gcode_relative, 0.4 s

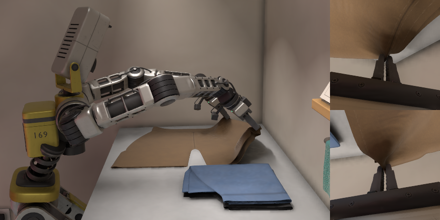R 693 -171 913, 66 -7 -75, 11 99 0, 7. L 733 192 856, 59 -3 -81, 4 100 -1, 6. Base. Camera 17 -1485 1350, 24 94 -24, 97 -26 -4

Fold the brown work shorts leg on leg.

T1 G91 G1 X-37.0 Y9.1 Z34.5 A-0.4 B-0.6 C-0.8 S4.5
T2 G91 G1 X-15.0 Y3.2 Z17.7 A0.2 B1.4 C0.0 S7.6
